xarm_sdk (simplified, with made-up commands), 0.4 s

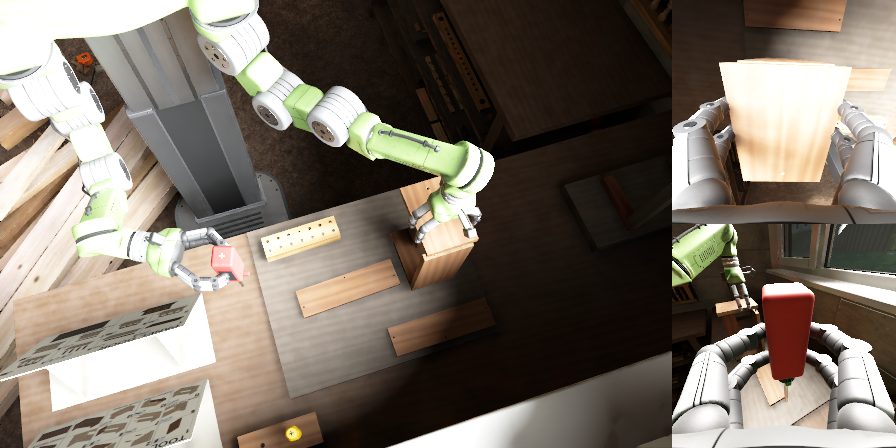R 524 58 1230, 45 88 -17, 89 -46 0, 35, tips 18 -23 145, 18 28 147, -18 28 146, -18 -23 144. L 538 528 1127, 1 0 -100, 2 -100 0, 113, tips 18 65 147, 18 -64 147, -18 -64 147, -18 64 147. Base. Camera 901 188 2208, -37 10 -92, 30 95 -2
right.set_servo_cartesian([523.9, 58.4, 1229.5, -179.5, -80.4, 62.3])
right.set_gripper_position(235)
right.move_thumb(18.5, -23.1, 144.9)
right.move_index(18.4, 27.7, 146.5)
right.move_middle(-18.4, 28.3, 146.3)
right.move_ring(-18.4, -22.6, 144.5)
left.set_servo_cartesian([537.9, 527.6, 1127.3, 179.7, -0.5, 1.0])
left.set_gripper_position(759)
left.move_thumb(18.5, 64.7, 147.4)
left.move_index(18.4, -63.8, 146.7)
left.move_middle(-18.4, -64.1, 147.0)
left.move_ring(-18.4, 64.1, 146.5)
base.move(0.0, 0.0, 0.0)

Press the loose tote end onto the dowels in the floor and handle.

right.set_servo_cartesian([523.5, 57.5, 1230.3, -179.4, -80.5, 62.2])
right.set_gripper_position(137)
right.move_thumb(18.5, 14.6, 123.6)
right.move_index(16.4, -26.3, 114.5)
right.move_middle(-20.4, -25.8, 114.3)
right.move_ring(-20.4, 26.4, 109.5)
left.set_servo_cartesian([536.9, 526.8, 1111.8, 179.8, -0.3, 1.0])
left.set_gripper_position(658)
left.move_thumb(18.5, 18.7, 145.4)
left.move_index(18.4, 5.3, 135.4)
left.move_middle(-18.4, 5.9, 135.9)
left.move_ring(-18.4, -7.3, 133.4)
